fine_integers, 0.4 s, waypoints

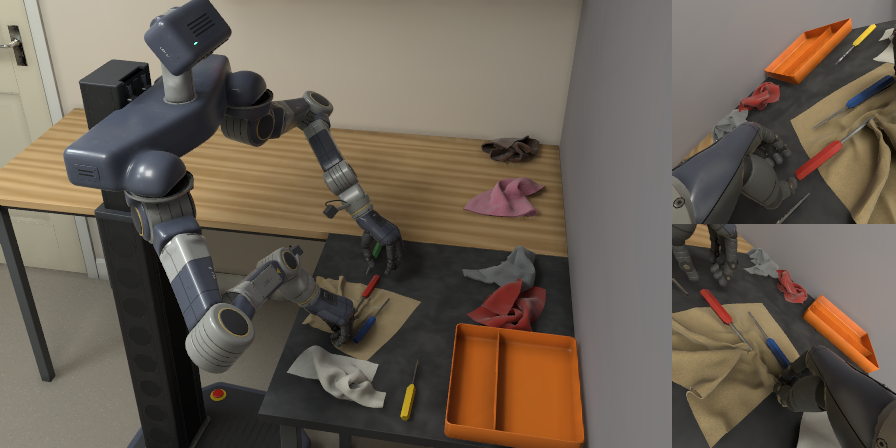R 377 -55 16, 1 9 -100, 96 27 3, 0, tips 22 49 122, 22 62 128, 5 38 120, -12 47 121, -28 49 109. L 417 180 44, 4 -8 -100, -97 22 -6, 28, tips 14 -25 123, 22 -69 127, 4 -67 125, -13 -67 121, -27 -68 109. Base. Camera 761 -1295 1129, -25 81 -54, 96 29 -1
37719,-5539,1602,-18699,-24577,-1177,0,2155,4920,12232,2199,6174,12838,501,3794,11956,-1205,4732,12116,-2780,4944,10872,41682,17990,4373,19435,-24457,1348,2799,1402,-2478,12320,2187,-6881,12711,404,-6674,12516,-1254,-6708,12131,-2745,-6833,10946,0,0,0

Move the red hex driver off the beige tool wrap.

37714,-5574,1565,-18702,-24576,-1167,0,2119,8186,10103,1816,2450,11199,483,3804,11965,-1203,4727,12117,-2779,4941,10873,40486,11253,4158,20665,-23274,1189,2714,1497,-2614,12446,2130,-6779,12559,385,-6676,12543,-1231,-6716,12136,-2725,-6999,10944,-4,0,-1
